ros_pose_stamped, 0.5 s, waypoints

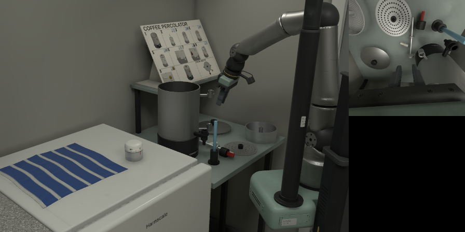R 432 242 216, 22 23 -95, -77 63 -2, 25. Base. Camera -1017 660 686, 93 -14 -34, -15 -99 1
pose: {position: {x: 0.4316, y: 0.2418, z: 0.2160}, orientation: {x: -0.425, y: 0.891, z: 0.058, w: 0.149}}
gripper: {position: 0.0250}
base: {forward: 0.0000, left: 0.0000, turn_left: 0.000}

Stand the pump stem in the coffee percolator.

pose: {position: {x: 0.3882, y: 0.2370, z: 0.0511}, orientation: {x: -0.369, y: 0.925, z: 0.011, w: 0.088}}
